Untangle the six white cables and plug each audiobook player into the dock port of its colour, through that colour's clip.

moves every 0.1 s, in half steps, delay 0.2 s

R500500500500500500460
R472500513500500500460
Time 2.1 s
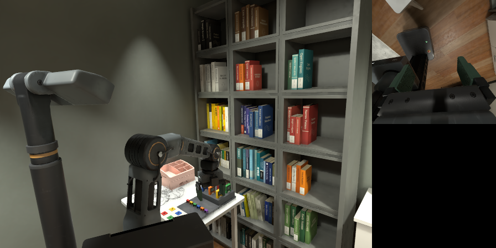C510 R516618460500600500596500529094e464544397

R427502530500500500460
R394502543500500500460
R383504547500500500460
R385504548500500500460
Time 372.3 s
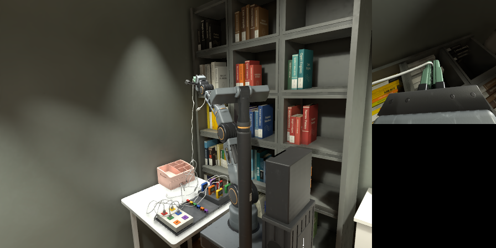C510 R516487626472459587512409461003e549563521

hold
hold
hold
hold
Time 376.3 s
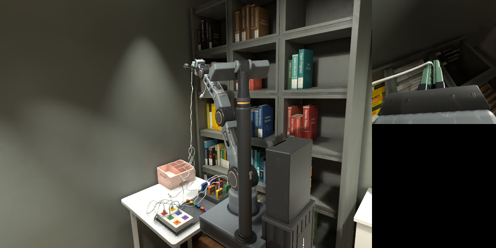C510 R516461626472459587512409461003e548543525

R500458500e501456498
R500454500e498458504
R500456500e500456500
R500456500e500456500
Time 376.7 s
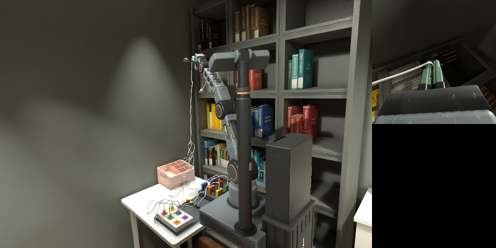C510 R516453626472459587512409461003e548534525

R500458500e502454496
R500464500e505448485
R500476500e506452478
Re504474486
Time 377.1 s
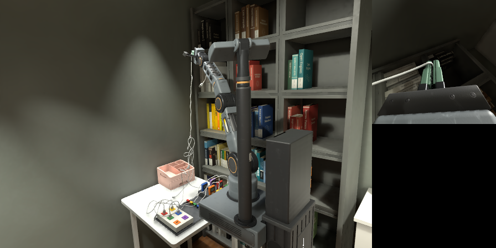C510 R516444626472459587512409461003e548525525

hold
hold
hold
hold
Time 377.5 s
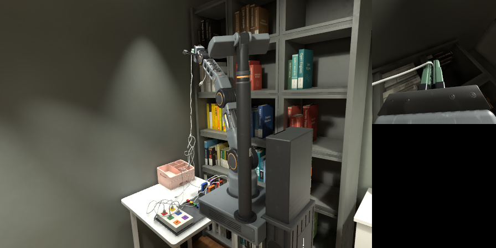C510 R516442626472459587512409461003e549518522

hold
R500498500
hold
hold
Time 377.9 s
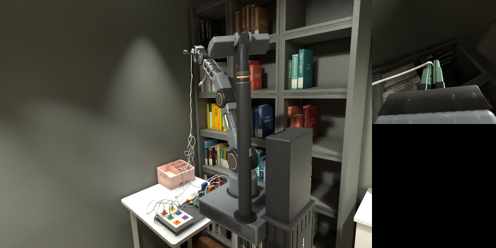C510 R516441626472459587512409461003e549519522

hold
hold
hold
hold
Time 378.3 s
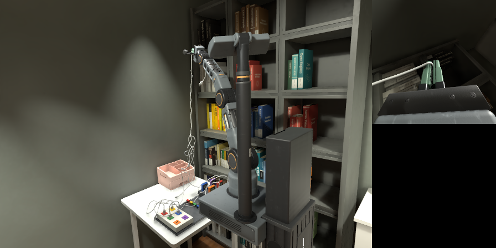C510 R516441626472459587512409461003e549519522

R500500500
R500506500e500506500
R500516500e500516500
R500528500e499530502
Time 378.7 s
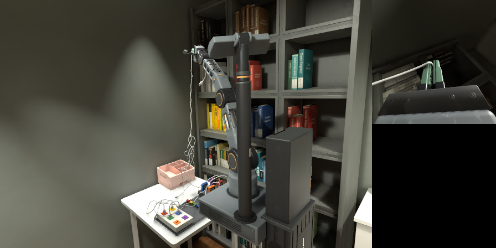C510 R516441626472459587512409461003e549519522

R500540500e500538500
R500550500e502540492
R501554498e505538485
R500550500e503540493
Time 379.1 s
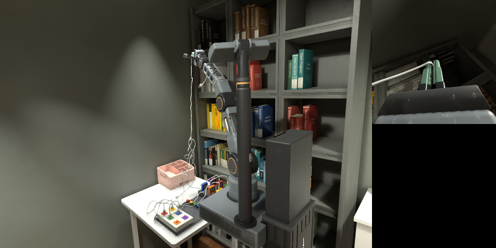C510 R516448626472459587512409461003e549524522

R500544500e500544500
R499542502e498544504
R500544500e500542500
R501544498e501542498
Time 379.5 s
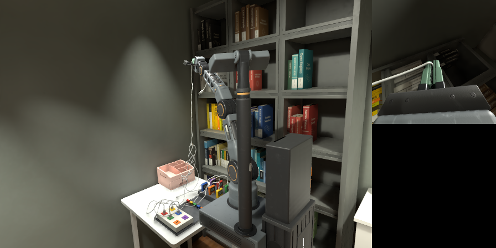C510 R516459626472459587512409461003e550532520

R501544498e500544500
R500542500e498546504
R499542502e498546504
R500542500e498544504
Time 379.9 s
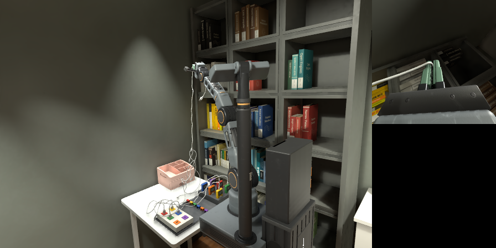C510 R516468625472459587512409461003e550541520

R500542500e499544502
R501542498e499544502
R502544501e499544502
R502542501e499544502
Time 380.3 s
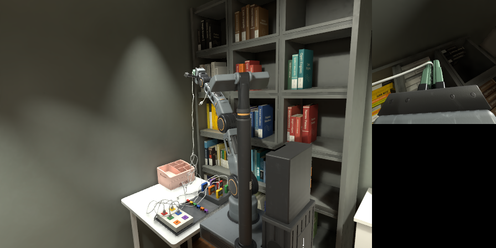C510 R516477626472459587512409461003e550551520

R500536500e498546508
R500526500e494548517
R500514500e496530514
hold
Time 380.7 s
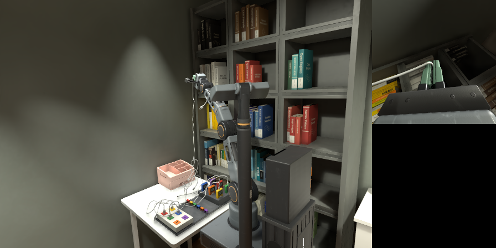C510 R516485626472459587512409461003e550560521

hold
hold
hold
hold
